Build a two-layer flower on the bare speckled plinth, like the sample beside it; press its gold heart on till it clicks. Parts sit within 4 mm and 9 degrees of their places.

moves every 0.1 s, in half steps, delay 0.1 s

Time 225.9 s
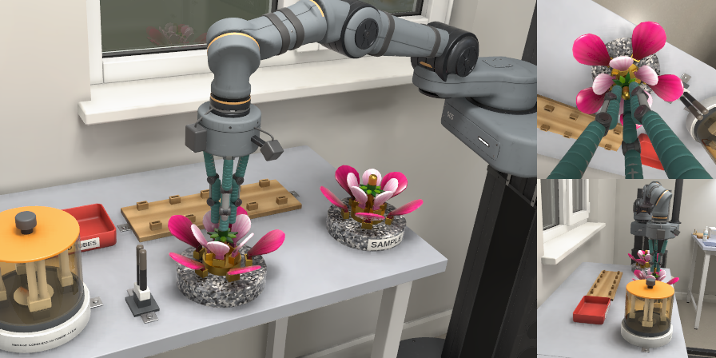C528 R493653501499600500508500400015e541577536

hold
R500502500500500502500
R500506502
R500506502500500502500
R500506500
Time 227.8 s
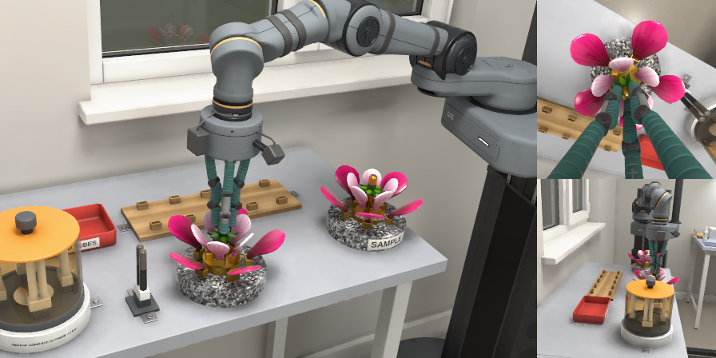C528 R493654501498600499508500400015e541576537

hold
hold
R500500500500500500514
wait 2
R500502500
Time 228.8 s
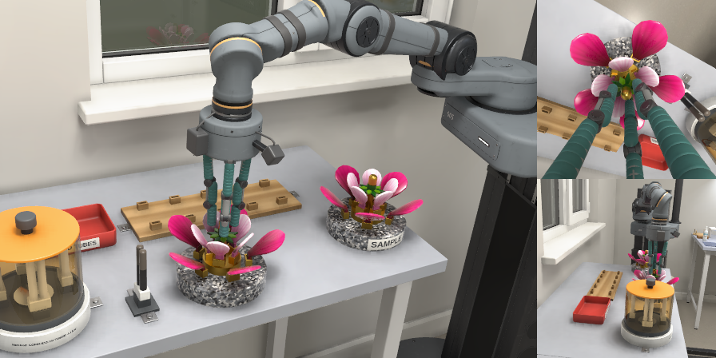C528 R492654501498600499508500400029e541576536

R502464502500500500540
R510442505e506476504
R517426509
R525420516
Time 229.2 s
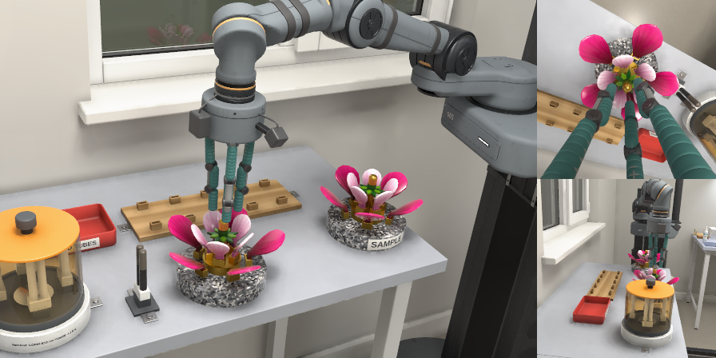C528 R495640502498600499508499400045e543571538

R531420520
R533428518
R529438516
R517466511
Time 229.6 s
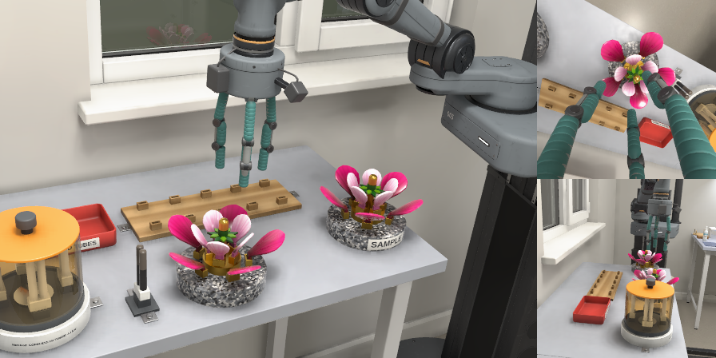C528 R501626506497600499508499400070e548559542

R506488504
hold
hold
R500502500500502498500
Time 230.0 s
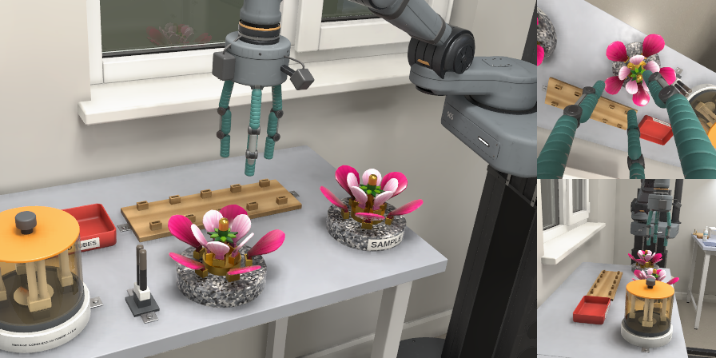C528 R501625506498600499508499400069e549558543

hold
hold
hold
hold
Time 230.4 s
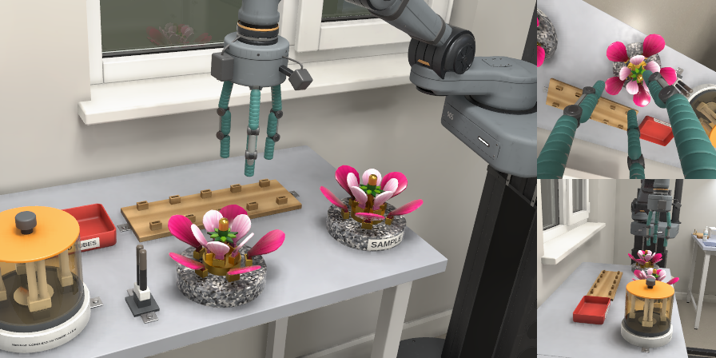C528 R501625506499600499507499400070e548558542

hold
hold
hold
hold
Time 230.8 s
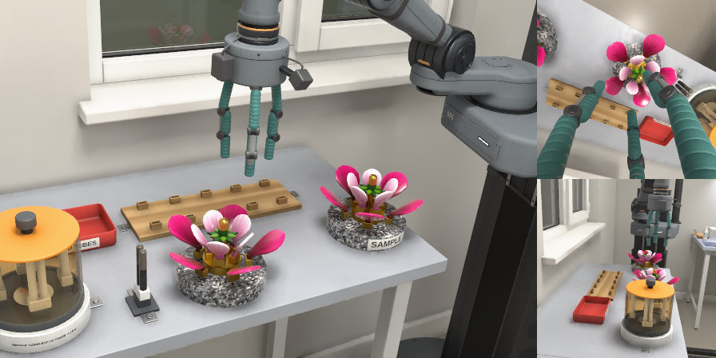C528 R501625506499600499507499400070e548558542

hold
hold
hold
hold
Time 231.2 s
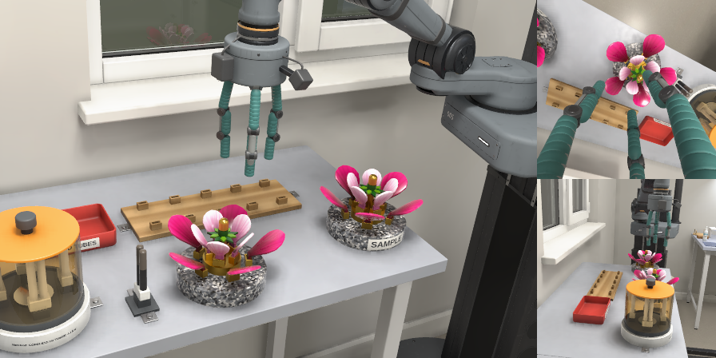C528 R501625506499600499507499400070e548558542

done
